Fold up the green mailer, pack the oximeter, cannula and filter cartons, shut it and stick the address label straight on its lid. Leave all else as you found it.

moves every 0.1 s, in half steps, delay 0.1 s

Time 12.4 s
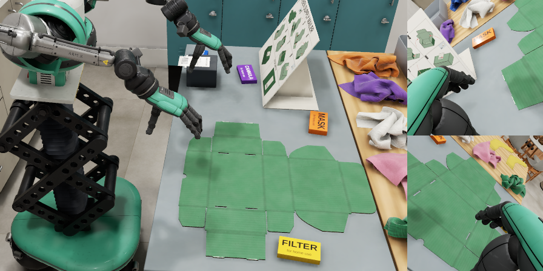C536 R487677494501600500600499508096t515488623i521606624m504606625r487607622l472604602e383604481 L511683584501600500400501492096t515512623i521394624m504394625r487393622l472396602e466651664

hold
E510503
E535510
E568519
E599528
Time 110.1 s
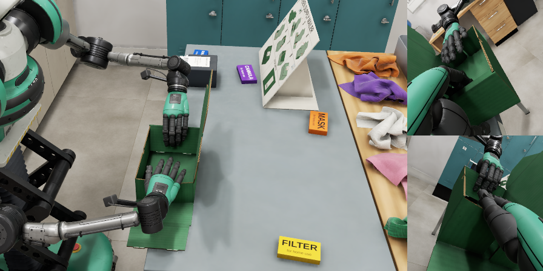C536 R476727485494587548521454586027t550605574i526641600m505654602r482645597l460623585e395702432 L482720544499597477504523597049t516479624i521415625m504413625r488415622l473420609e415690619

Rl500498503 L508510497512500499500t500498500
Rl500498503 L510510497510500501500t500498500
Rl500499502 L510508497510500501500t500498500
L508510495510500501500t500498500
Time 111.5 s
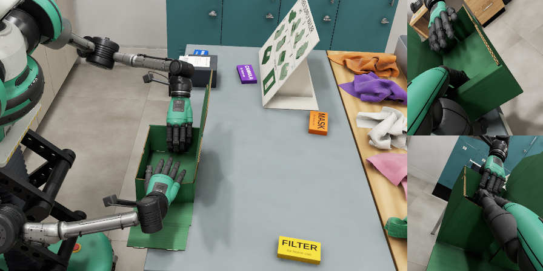C536 R476727485495587548521454586027t550605574i526641600m505654602r482645597l460621587e395702431 L485724543500600495504505600042t515471624i521415625m504413625r488415622l473420609e421688615

hold
Rl500499500
Rt501499502l500499501 Lt499499500
Lt499499500
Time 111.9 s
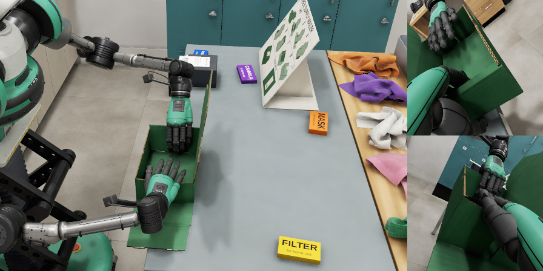C536 R476727485494587548521454586027t550606574i526641600m505654602r482645597l460622585e395702431 L485724543500600495504505600040t516470624i521415625m504413625r488415622l473420609e421688615

hold
Rt500498502l500500501 Lt500498500
hold
Rt499499502
Rt501498503l500500501 L502500502
R496526500
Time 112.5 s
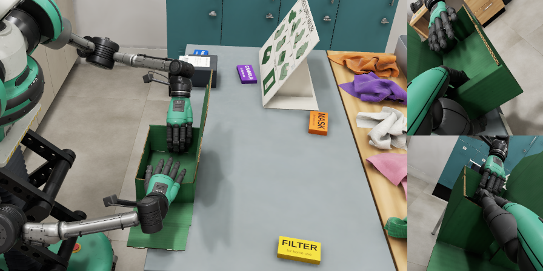C536 R476727486495587548521454586027t549606574i526641600m505654602r482645597l460623584e395702431 L485724543500600495504505600038t515468624i521415625m504413625r488415622l473420609e421688615

L502498502
Rl500498502 L504498502t500499500
Rl500497503 L504498502
hold
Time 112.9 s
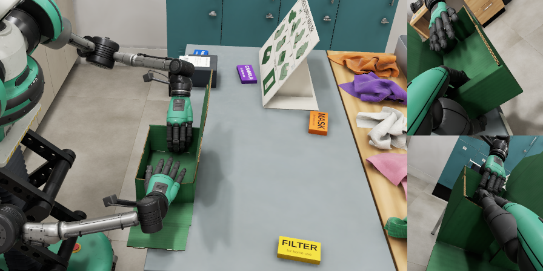C536 R476727485495587548521454586027t549605575i526641600m505654602r482645597l460624585e395702431 L485723543500600495504505600038t515467624i521415625m504413625r487415622l473420609e421688615

Rl500499501 Lt500498499i500504500m500502500l500498500
Rt501499502 L502500500t502484494i500512500m501506500r500502500
Lt504470485i499521498m501511499r500505499
Lt505465480i499524496m500512498r500506499
Rt501498502 Lt504472483r500506499
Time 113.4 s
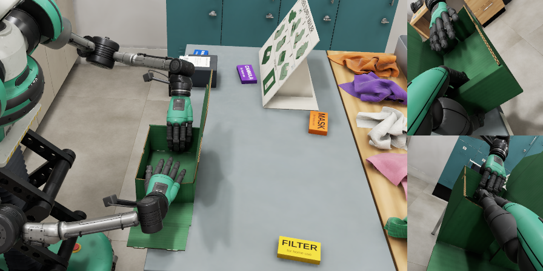C536 R476727486495587548521454586027t550606574i526641600m505654602r482645597l460623585e395702431 L485723544500600495504505600022t516457621i521423625m504419625r487417622l473418609e421688615

Rt499499502l499499501 Lt504473484i500517495m500508498r500506500l500504501
L499502492t504475486m500506499r500506500
Rt498500502 Lt504475486m500506499r500505500
L501502492t504474485i500514496m500504500r500505500l500501500
